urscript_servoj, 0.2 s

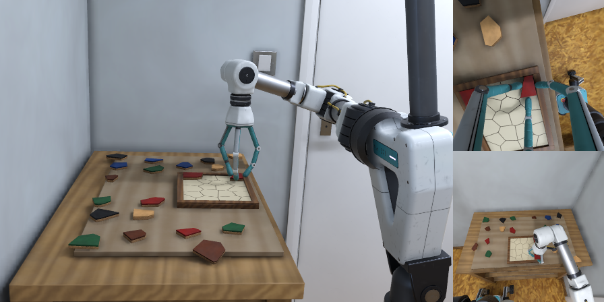R joints 111 102 -83 117 -83 107 60, 342 -461 43, -1 1 -100, -72 70 1, 35, tips 0 -23 199, 21 12 200, -21 12 199. Torso joints 213. Base. Camera 546 936 476, -12 -96 -25, -99 11 4
servoj([1.9378, 1.7819, -1.4510, 2.0497, -1.4567, 1.8600, 1.0546])
rq_move(204)
set_thumb([0.000, -0.023, 0.199])
set_index([0.021, 0.012, 0.200])
set_middle([-0.021, 0.012, 0.199])
set_torso([0.213])
set_base([0.000, 0.000, 0.0000])

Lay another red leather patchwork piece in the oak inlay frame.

rq_move(202)
set_thumb([0.000, -0.024, 0.199])
set_index([0.022, 0.012, 0.200])
set_middle([-0.021, 0.012, 0.198])
